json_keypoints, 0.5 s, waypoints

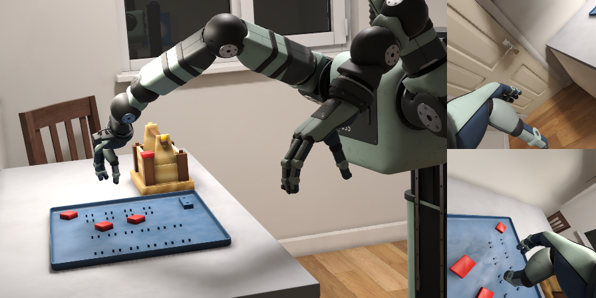R 541 -440 114, -3 -2 -100, 25 -97 1, 44, tips 12 11 104, 20 67 105, 5 67 105, -8 34 55. L 437 353 266, 0 0 -100, -100 0 0, 81, tips 13 10 103, 18 -89 104, 3 -89 105, -11 -90 102. Base. Camera 974 1257 554, -39 -90 -22, -91 41 -7
{"right": {"points": [544.7, -437.6, 234.2, 532.5, -408.8, 114.1, 548.7, -470.3, 114.5], "thumb": [12.3, 11.1, 104.4], "index": [20.0, 67.3, 105.2], "middle": [5.4, 67.3, 105.2], "ring": [-8.1, 33.7, 55.5]}, "left": {"points": [437.1, 353.0, 385.8, 386.5, 352.8, 265.9, 487.1, 352.9, 265.7], "thumb": [12.6, 10.3, 103.3], "index": [17.7, -89.0, 104.3], "middle": [3.4, -89.5, 105.3], "ring": [-10.5, -90.1, 102.1]}, "base": [0.0, 0.0, 0.000]}

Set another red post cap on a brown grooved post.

{"right": {"points": [579.3, -394.0, 175.8, 567.8, -363.7, 55.9, 590.6, -423.4, 55.6], "thumb": [12.4, 11.7, 104.5], "index": [20.0, 67.5, 105.3], "ring": [-8.1, 33.8, 54.9]}, "left": {"points": [437.0, 352.6, 385.9, 386.6, 352.4, 266.0, 487.2, 352.4, 265.8]}}
